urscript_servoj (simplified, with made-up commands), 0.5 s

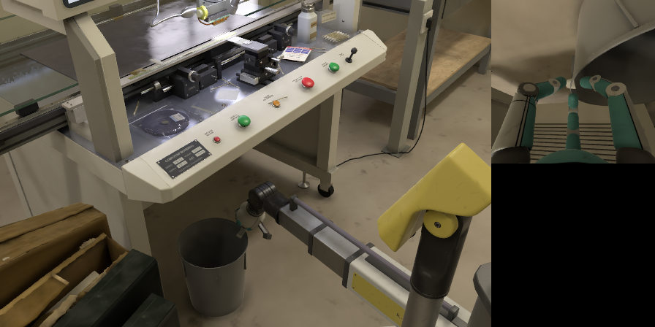R joints -35 111 109 -2 -62 -58, 690 440 281, 40 25 -88, -11 97 23, 26, tips 0 -21 147, 18 11 146, -18 10 147. Torso joints 18. Camera -555 480 1432, 82 -4 -58, -6 -100 -3
servoj([-0.6093, 0.111, 0.109, -0.0273, -1.0785, -1.0135])
rq_move(209)
set_thumb([0.000, -0.021, 0.147])
set_index([0.018, 0.011, 0.146])
set_middle([-0.018, 0.010, 0.147])
set_torso([0.018])

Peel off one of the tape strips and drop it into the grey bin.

servoj([-0.6140, 0.112, 0.110, -0.0375, -1.0829, -1.0082])
rq_move(244)
set_thumb([0.000, -0.011, 0.147])
set_index([0.011, 0.006, 0.147])
set_middle([-0.008, 0.005, 0.147])
